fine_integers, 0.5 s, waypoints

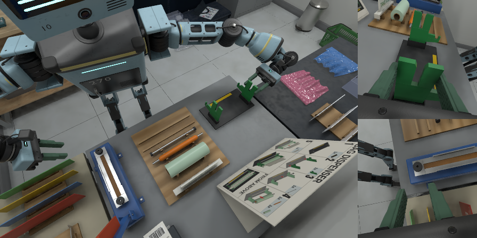R 420 -210 214, -10 49 -86, 98 21 0, 36. L 353 623 115, 19 -91 -38, -98 -21 1, 59. Base. Camera 736 94 758, -46 18 -87, 35 94 0
41967,-20987,21442,-16938,-20991,-4590,3571,35272,62264,11538,16725,-13510,11125,5912,0,0,0

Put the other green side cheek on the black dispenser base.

41926,-20982,21433,-16932,-21017,-4586,3571,35265,62279,10468,16669,-13483,11208,4916,46,-35,1
